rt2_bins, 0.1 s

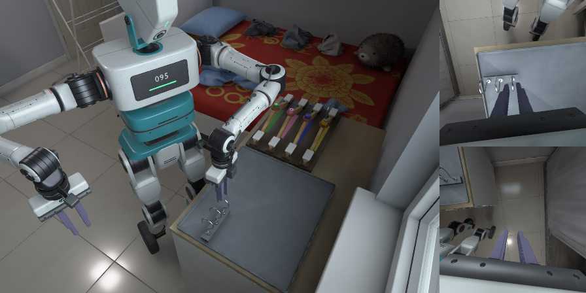R 398 -404 1028, 0 0 -100, 17 -99 0, 26. L 460 32 917, 0 0 -100, -46 89 0, 20. Base. Camera 988 -308 1772, -60 38 -70, 55 84 -2

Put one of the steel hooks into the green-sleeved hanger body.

0 128 128 128 128 128 128 203 128 128 124 128 128 128 216 128 128 128
